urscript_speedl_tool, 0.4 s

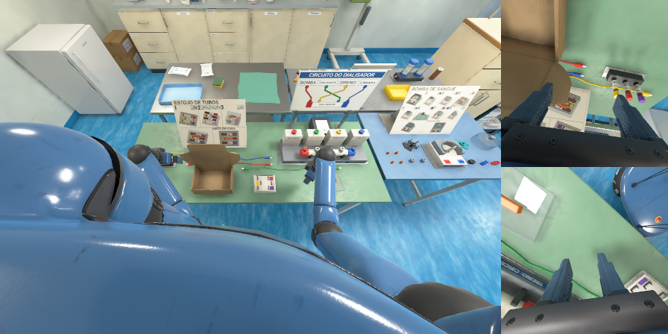R 310 812 369, -1 100 0, -66 0 -75, 40. L -394 705 415, 0 91 42, -100 1 -3, 94. Base. Camera 1734, 0 88 48, 100 0 0

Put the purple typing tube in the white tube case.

speedl(in_tool([0.114, -0.108, -0.014, 0.00, 0.00, -0.69]), a=5) # right
rq_move(146) # right
speedl(in_tool([0.028, 0.221, 0.093, 0.03, -0.08, 0.03]), a=5) # left
rq_move(0) # left
set_base([0.000, 0.000, 0.000])
